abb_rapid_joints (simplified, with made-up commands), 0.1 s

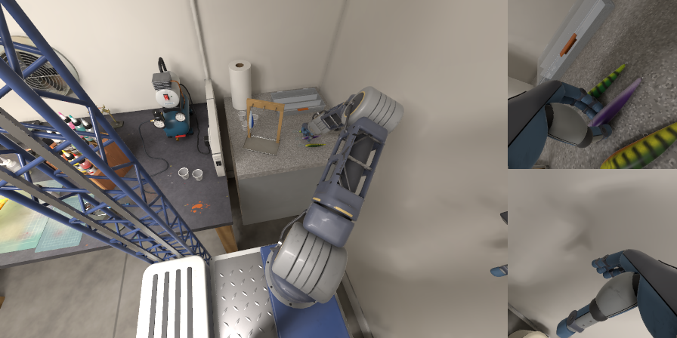R joints -25 4 4 123 -43 26 63, 603 41 307, 0 0 -100, 100 0 0, 81, tips 13 -10 103, 18 89 104, 3 90 105, -11 90 102. L joints 47 64 -22 82 -20 7 60, 479 720 13, 0 -2 -100, 5 -100 2, 18, tips 13 -24 104, 20 -56 105, 6 -54 105, -9 -34 54. Torso joints 632. Camera 76 72 742, 11 57 -82, 98 -19 0
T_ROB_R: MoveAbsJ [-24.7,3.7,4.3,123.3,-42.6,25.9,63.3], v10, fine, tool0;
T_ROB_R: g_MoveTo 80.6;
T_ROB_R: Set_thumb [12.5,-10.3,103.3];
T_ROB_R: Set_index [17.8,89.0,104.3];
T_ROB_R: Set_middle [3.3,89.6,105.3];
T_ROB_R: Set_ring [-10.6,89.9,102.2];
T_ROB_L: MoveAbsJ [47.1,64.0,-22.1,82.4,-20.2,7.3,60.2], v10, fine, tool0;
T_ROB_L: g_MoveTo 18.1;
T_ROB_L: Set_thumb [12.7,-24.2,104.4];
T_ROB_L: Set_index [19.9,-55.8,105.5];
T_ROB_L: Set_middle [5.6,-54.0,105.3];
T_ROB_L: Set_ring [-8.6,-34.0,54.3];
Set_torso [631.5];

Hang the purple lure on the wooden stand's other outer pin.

T_ROB_R: MoveAbsJ [-24.7,3.6,4.3,123.3,-42.6,25.9,63.3], v10, fine, tool0;
T_ROB_L: MoveAbsJ [47.5,63.4,-21.4,82.5,-20.4,8.1,59.6], v30, fine, tool0;
T_ROB_L: g_MoveTo 2.3;
T_ROB_L: Set_thumb [13.2,-31.4,102.6];
T_ROB_L: Set_index [19.5,-52.0,104.8];
T_ROB_L: Set_middle [5.1,-51.5,104.5];
T_ROB_L: Set_ring [-8.6,-34.0,52.4];
